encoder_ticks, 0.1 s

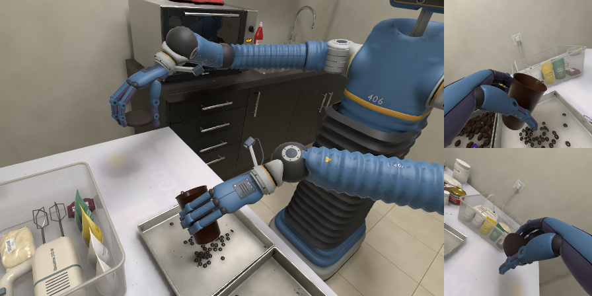R joints 86 43 -66 88 -126 64 -134, 947 -248 244, 22 14 -96, 97 2 22, 78, tips 15 4 146, 23 96 142, 6 98 142, -11 95 137. L joints 98 33 -100 93 31 -47 104, 931 26 133, 36 -38 -85, -93 -15 -33, 72, tips 14 3 143, 23 -86 143, 6 -83 143, -11 -81 138. Torso joints 270. Camera 1140 317 570, -53 -63 -57, -80 59 10
3029,2538,1297,3053,609,2774,520,78,15,4,146,23,96,142,6,98,142,-11,95,137,3162,2422,905,3110,2396,1511,3229,72,14,3,143,23,-86,143,6,-83,143,-11,-81,138,270

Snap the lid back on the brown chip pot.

3028,2538,1297,3053,609,2774,520,64,15,31,147,21,76,141,7,85,140,-10,91,136,3119,2388,950,3084,2363,1551,3304,57,15,-19,146,22,-73,140,6,-69,139,-10,-78,138,270
